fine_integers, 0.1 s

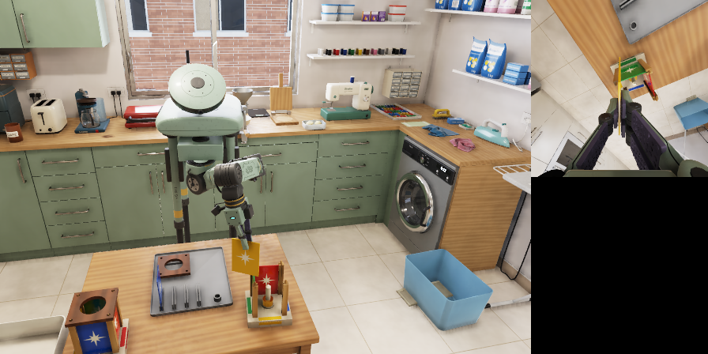R 811 172 1075, 8 20 -98, -93 37 0, 2. Base. Camera 1821 122 1803, -90 10 -43, 10 99 2
81057,17169,107525,-16638,24417,1851,199,0,0,0

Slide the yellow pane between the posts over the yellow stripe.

82288,21560,108025,-18965,22575,2247,3,-14,18,0
